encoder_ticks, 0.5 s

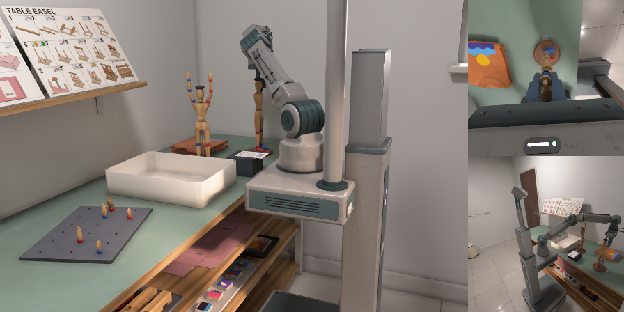R joints 35 52 -54 53 39 91 16, 415 -533 309, 0 0 -100, -100 0 0, 15. Torso joints 480. Base. Camera -362 1367 564, 42 -86 -27, -90 -43 -3
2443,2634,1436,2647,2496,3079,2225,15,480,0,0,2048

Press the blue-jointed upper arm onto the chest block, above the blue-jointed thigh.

2435,2641,1442,2678,2497,3049,2217,0,480,0,0,2048
